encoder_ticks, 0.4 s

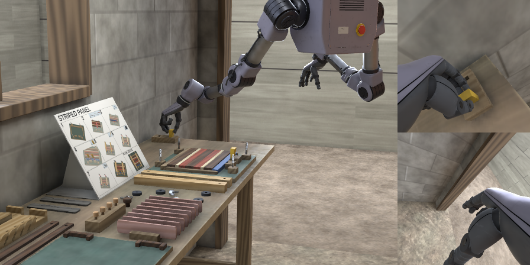R joints 6 20 122 17 -90 10, 480 -340 237, 0 0 -100, 100 0 0, 96, tips 15 -12 123, 26 105 124, 5 106 125, -16 106 122, -40 102 103. L joints 39 -1 35 -34 -50 60, 664 322 54, 0 0 -100, -73 -68 0, 17, tips 15 -31 124, 22 -63 125, 5 -63 125, -11 -40 66, -27 -38 60. Torso joints 582. Base. Camera -1678 1656 597, 83 -52 -20, -53 -85 1
2117,2275,3438,2241,1028,2167,96,15,-12,123,26,105,124,5,106,125,-16,106,122,-40,102,103,2488,2034,2441,1659,1483,2736,17,15,-31,124,22,-63,125,5,-63,125,-11,-40,66,-27,-38,60,582,0,0,2048

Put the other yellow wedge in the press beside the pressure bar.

2116,2275,3438,2242,1028,2167,96,15,-12,123,26,105,124,5,106,125,-16,106,122,-40,102,103,2488,2034,2441,1659,1483,2736,0,15,-38,123,22,-58,125,5,-57,125,-11,-40,66,-27,-38,59,582,0,0,2048
